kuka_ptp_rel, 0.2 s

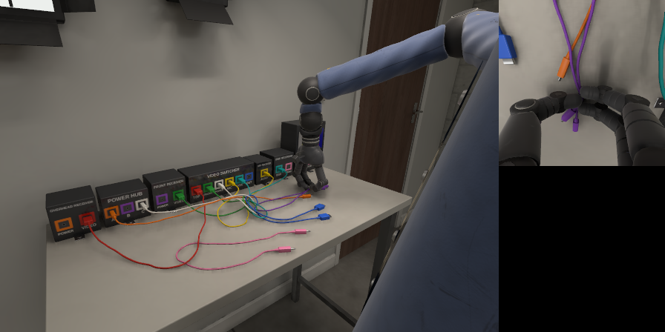R joints 116 56 -131 108 -72 3 140, 699 -476 13, 0 -10 -99, 100 -4 1, 0, tips 0 -11 158, 15 6 159, -15 5 161. Torso joints 660. Base. Camera 82 250 423, 77 -55 -33, -58 -81 0

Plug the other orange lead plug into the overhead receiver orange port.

PTP_REL {A1 1.21, A2 0.31, A3 0.72, A4 0.29, A5 -1.55, A6 0.91, A7 -0.12}
